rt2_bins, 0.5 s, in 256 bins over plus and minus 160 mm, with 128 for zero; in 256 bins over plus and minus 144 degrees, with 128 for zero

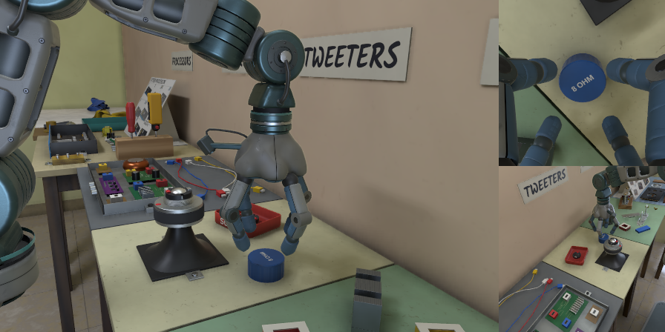R 599 -21 70, 0 0 -100, 96 28 0, 72, tips 0 -45 157, 45 0 158, 0 46 158, -46 0 157. Base. Camera 381 -520 318, 34 91 -25, 94 -35 1

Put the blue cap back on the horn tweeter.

0 128 128 122 128 128 138 139 128 128 128 128 128 128 128 128 128 128 128 128 128 128 128
